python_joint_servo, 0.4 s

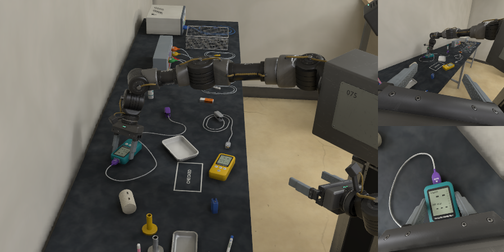R joints 73 60 -78 28 -66 19 -142, 555 -700 20, 39 15 -91, 36 -93 0, 65. L joints 61 38 -43 113 -52 27 -120, 469 48 310, -14 -97 -19, -96 18 -21, 110. Torso joints 743. Camera 1349 556 1075, -56 -63 -53, -75 66 2
right.servo_j([1.271, 1.046, -1.361, 0.490, -1.150, 0.325, -2.474])
right.gripper.move(0.065)
left.servo_j([1.067, 0.669, -0.742, 1.967, -0.907, 0.468, -2.092])
left.gripper.move(0.110)
torso.move(0.743)

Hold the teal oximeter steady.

right.servo_j([1.384, 0.976, -1.473, 0.435, -1.172, 0.349, -2.436])
right.gripper.move(0.055)
left.servo_j([1.020, 0.596, -0.774, 2.042, -0.858, 0.251, -2.074])
left.gripper.move(0.098)
